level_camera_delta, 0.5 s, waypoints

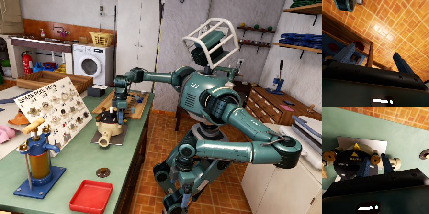R -161 485 933, 0 100 0, 34 0 -94, 34. L 141 584 572, 0 100 0, 27 0 -96, 110. Base. Camera 1437, 5 38 92, 99 -12 0

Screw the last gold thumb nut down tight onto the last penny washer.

R500500500500490500478 L500500500 B500500500
